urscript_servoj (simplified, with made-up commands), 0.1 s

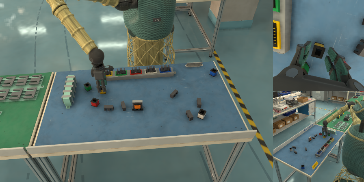R joints 140 57 15 117 -78 -53 -43, 612 -438 51, 0 0 -100, 99 -15 0, 55. Torso joints 614. Base. Camera 1687 -350 1027, -71 8 -70, 15 99 -4
servoj([2.4480, 0.9960, 0.2573, 2.0384, -1.3649, -0.9316, -0.7419])
rq_move(131)
set_torso([0.614])
set_base([0.000, 0.000, 0.0000])

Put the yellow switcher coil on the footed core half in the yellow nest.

servoj([2.4306, 0.9973, 0.2609, 2.0345, -1.3765, -0.9217, -0.7369])
set_base([0.000, 0.000, 0.0003])
